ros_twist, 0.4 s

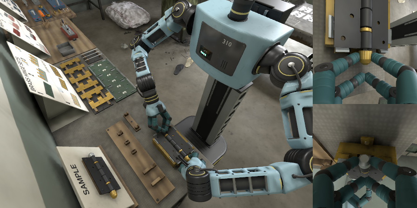R 387 23 881, 8 64 -76, -99 -2 -12, 15, tips 19 -16 130, 19 15 130, -19 5 126, -19 -5 126. L 387 205 863, -43 -39 -82, -88 -2 47, 14, tips 19 16 129, 19 -15 130, -19 -5 127, -19 5 127. Base. Camera 652 316 1565, -38 -49 -79, -79 61 1

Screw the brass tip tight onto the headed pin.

right_twist: {linear: {x: 0.013, y: -0.002, z: -0.002}, angular: {x: -0.02, y: 0.84, z: 0.01}}
right_gripper: {position: 0.000}
right_thumb: {thumb_x: 0.000, thumb_y: 0.000, thumb_z: 0.000}
right_index: {index_x: 0.000, index_y: 0.000, index_z: 0.000}
right_middle: {middle_x: 0.000, middle_y: 0.000, middle_z: 0.000}
right_ring: {ring_x: 0.000, ring_y: 0.000, ring_z: 0.000}
left_twist: {linear: {x: 0.003, y: 0.002, z: -0.001}, angular: {x: 0.02, y: -1.57, z: 0.02}}
left_gripper: {position: 0.000}
left_thumb: {thumb_x: 0.001, thumb_y: 0.001, thumb_z: 0.003}
left_index: {index_x: 0.000, index_y: 0.000, index_z: 0.000}
left_middle: {middle_x: 0.000, middle_y: -0.002, middle_z: 0.004}
left_ring: {ring_x: 0.000, ring_y: 0.000, ring_z: 0.004}
cmd_vel: {linear: {x: 0.000, y: 0.000}, angular: {z: 0.000}}
